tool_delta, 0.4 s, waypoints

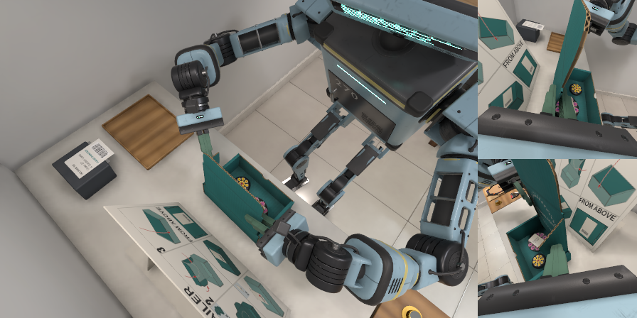R -43 650 376, 25 61 -75, -95 -2 -32, 0. L 69 654 218, -62 50 61, 70 -1 71, 8. Base. Camera 811, 5 87 50, 100 -6 0

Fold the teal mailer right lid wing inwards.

R498483505498500502500 L498512503511500515497 B500500500
